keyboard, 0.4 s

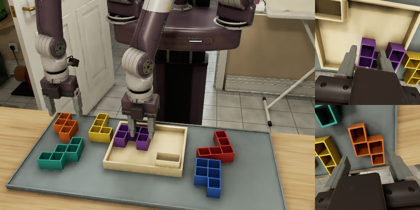R -292 566 778, 0 100 0, -99 0 15, 78. L -47 570 682, 1 100 0, -98 1 21, 44. Base. Camera 650, 0 57 82, 100 1 0

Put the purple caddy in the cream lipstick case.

L> f3
